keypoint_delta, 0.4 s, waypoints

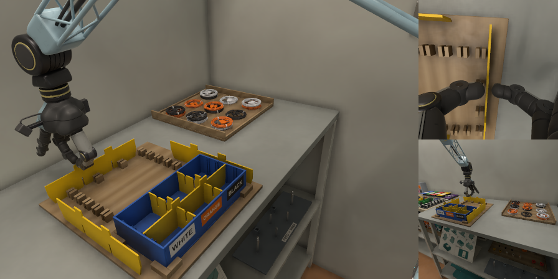R -351 402 627, 0 100 0, -80 0 60, 10, tips 0 -17 158, 30 122 159, 0 15 160, -30 123 159. Base. Camera 1339, -3 49 87, 100 5 0

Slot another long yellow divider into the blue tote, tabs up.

R500501500494499504506499495t500505500i500502498m500495500r500502498
